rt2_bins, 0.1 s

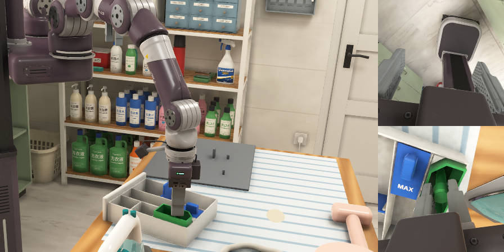R 154 -688 81, 0 0 -100, -46 -89 0, 21. L 347 224 322, 0 0 -100, 0 -100 0, 94. Base. Camera -325 -1513 601, 49 81 -32, 87 -50 6

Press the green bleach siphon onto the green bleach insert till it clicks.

0 128 128 130 128 128 128 216 128 128 128 128 128 128 0 128 128 128
